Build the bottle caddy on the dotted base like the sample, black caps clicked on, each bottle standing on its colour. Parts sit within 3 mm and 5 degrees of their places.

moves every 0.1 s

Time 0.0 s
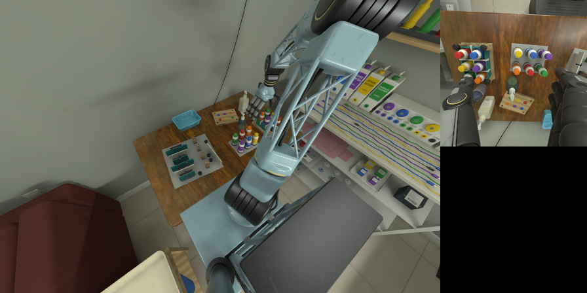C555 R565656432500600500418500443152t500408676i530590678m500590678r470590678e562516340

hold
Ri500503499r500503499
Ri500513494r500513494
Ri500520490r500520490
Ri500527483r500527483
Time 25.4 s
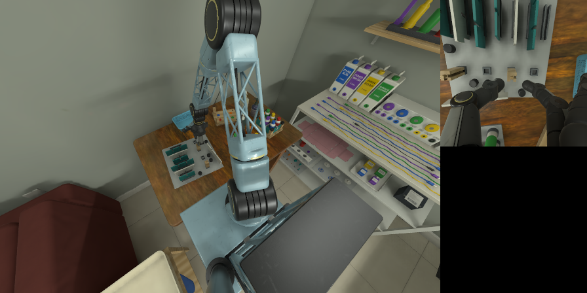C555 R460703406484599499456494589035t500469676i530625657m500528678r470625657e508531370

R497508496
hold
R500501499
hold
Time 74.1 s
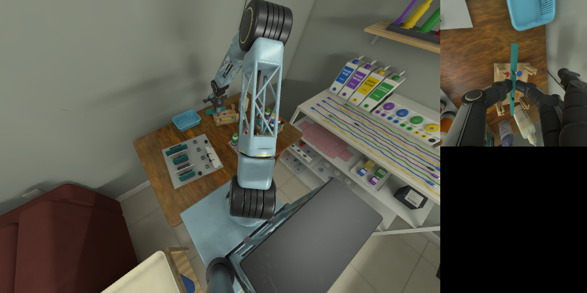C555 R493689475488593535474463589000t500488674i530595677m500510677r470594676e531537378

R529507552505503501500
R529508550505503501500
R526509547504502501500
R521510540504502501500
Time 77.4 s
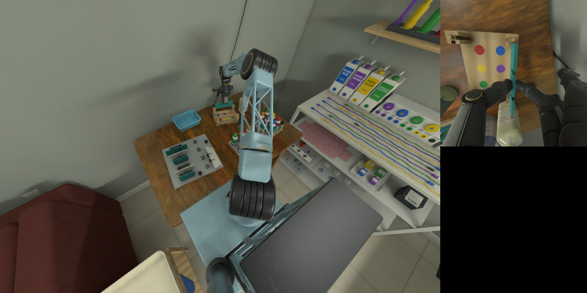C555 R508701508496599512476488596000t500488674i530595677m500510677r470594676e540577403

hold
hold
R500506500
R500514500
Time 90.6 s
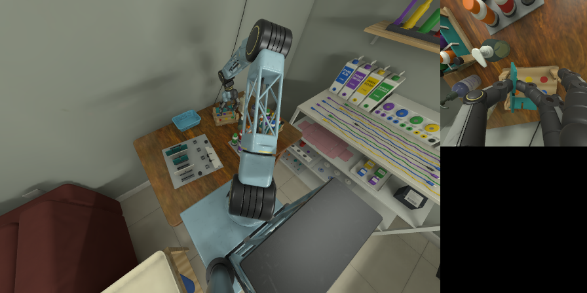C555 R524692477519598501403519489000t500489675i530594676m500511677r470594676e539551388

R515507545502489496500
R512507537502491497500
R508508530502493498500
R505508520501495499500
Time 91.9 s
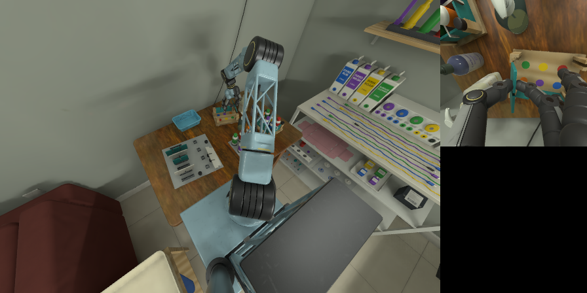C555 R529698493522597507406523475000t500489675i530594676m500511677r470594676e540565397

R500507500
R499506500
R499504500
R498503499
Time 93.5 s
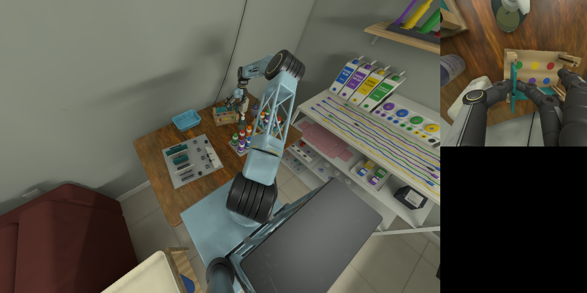C555 R534702495488599499404488474000t500489675i530594676m500510677r470594676e565577397

hold
hold
R500507500
R500514500
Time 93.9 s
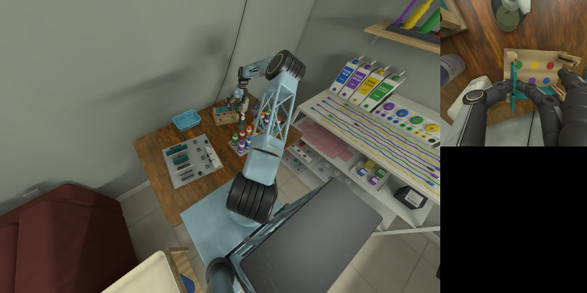C555 R534702495488599499404488474000t500489675i530594676m500510677r470594676e565577397

R500520500
R500520500
R500520500
R499520500e502514504
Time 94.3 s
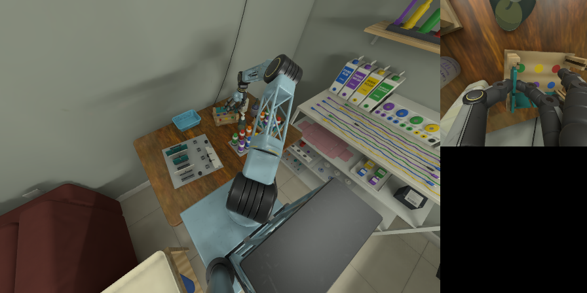C555 R534710495488599498404488474000t500489675i530594676m500510677r470594676e565582399

R499515500
R500510499
hold
R500502500
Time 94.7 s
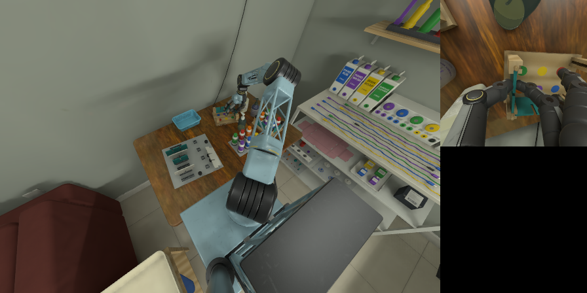C555 R534715495488599499404488474000t500489675i530594676m500511677r470594676e565585400

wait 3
Rt500517492m500471485
Rt500499500m500499500
Rm500500501
Rm500500499
Rt500500499m500500499
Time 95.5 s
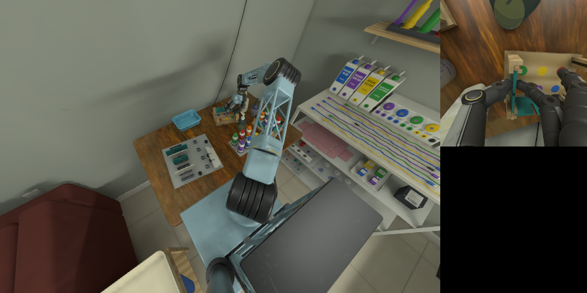C555 R534715495488599499404488474003t500487675i530594676m500513678r470594676e565585400

Rt500499500m500500499
Rt500497500m500502500
Rt500497500
Rt500497500
Ri500513494m500501500r500513494
R500495500t500498501i500517491m500501500r500517491
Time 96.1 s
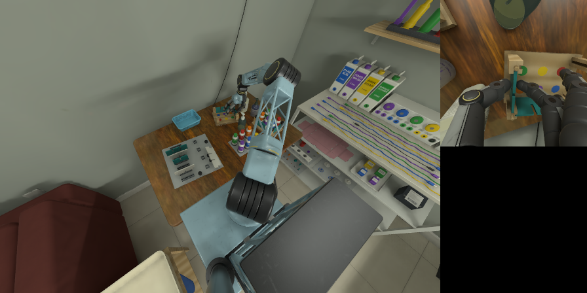C555 R534715495488599499404488474009t500483675i530601673m500515678r470602673e565585400

R500486500t500498501i500519488m500502500r500517490
R496478496500502500500i500516489r500516489
R489475490500504500500i500513490r500514490
R479476482500507500500t500499500i500509493
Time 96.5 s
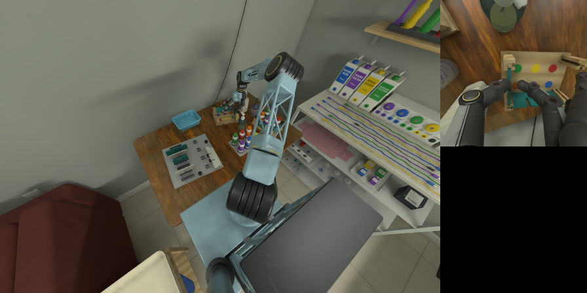C555 R531707492488599499403488478012t500482676i530621660m500517678r470622660e565579398

R467480473499511500500r500504496
R459485466499514500500r500502498
R455489463499515499500r500504497
R456492463500515499500
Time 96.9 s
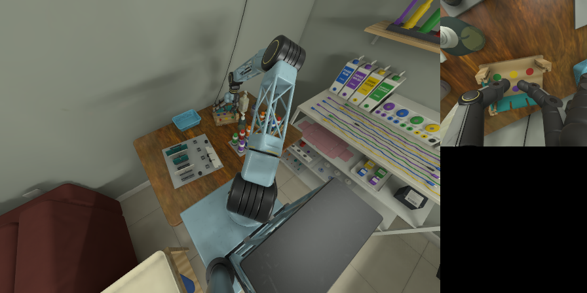C555 R515701479488599501401488497013t500481676i530624657m500517678r470623658e557564393

R455493463500515500500r500502498
R456495463499515500500r500501499e473473489
R456496462499515500500e471475489
R455498462499515500500e466477489
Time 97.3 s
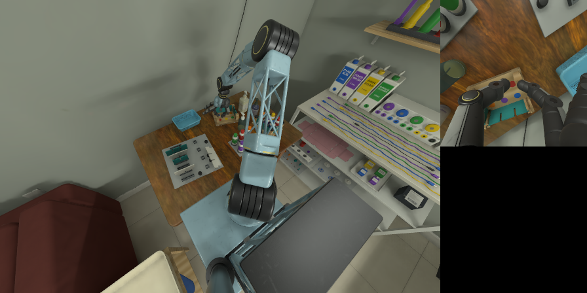C555 R497700464489599504402489518013t500481676i530624657m500517678r470625657e545552388

R454499462499515501500e462478489
R455499463499515500500e460480488
R456500463500515500500e458481487
R455500463500515500500
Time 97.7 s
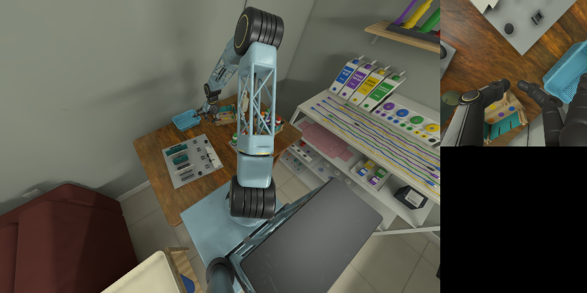C555 R479699449490599506409488539013t500481676i530624657m500517678r470625657e528543383

R455501462499515500500
R455502463499514500500
R455503463499515500500
R454503463500515500500
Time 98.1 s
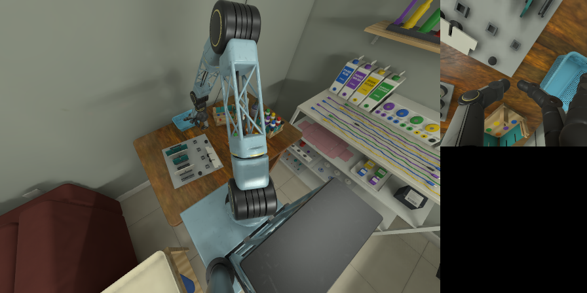C555 R461700434491599507419489557013t500481676i530624657m500517678r470625657e510537377

R455503462500515500500
R455504463500514500500
R456505464500514500500
R457506464499514500500
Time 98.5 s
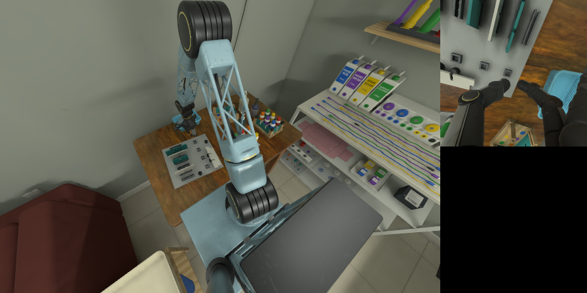C555 R443702419492599509432488573013t500481676i530624657m500517678r470625657e490535368

R457506465500514500500
R459507466500514500500
R462509468500513500500
R467510472500511500500
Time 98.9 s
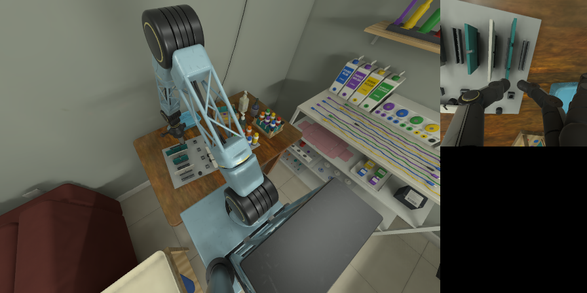C555 R428705406494599510448489584013t500481676i530624657m500517678r470625657e473536359

R473511477500509500500
R479511483500507500500
R487510490500504500500
R494508495500502500500
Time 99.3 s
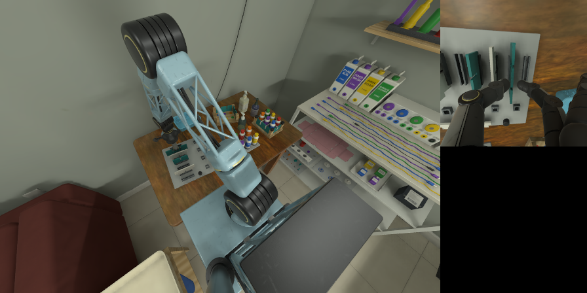C555 R420710400495599510455489589013t500481676i530624657m500517678r470625657e462539353

hold
hold
hold
hold
hold
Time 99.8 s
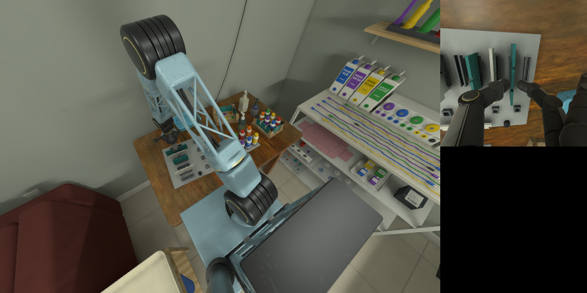C555 R420710399495599510455489589013t500481676i530624657m500517678r470625657e461539353

R500505500
R500511501
R500515501
R500515501
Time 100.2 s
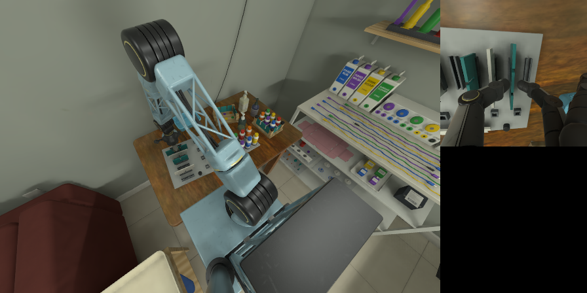C555 R420715400495599510455489589013t500481676i530624657m500517678r470625657e459542355

R501512500
R501508500
R500504500
hold
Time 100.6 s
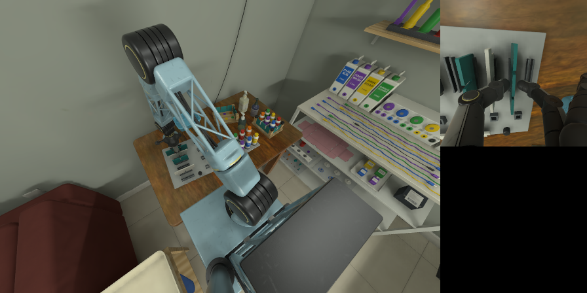C555 R420718400495599510455489589013t500481676i530624657m500517678r470625657e458544356

hold
Rt500501500m500499500
Rt500505500m500496500
hold
Rt500505500m500496500
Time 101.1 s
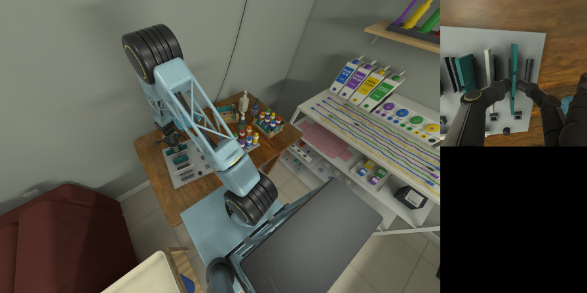C555 R420718400495599510455489589006t500485676i530624657m500514678r470625657e458545356

Rt500505500m500496500
Rt500505500m500495500
Rt500506497i500499501m500490495r500499501
Rt500519490i500496503m500469483r500494505
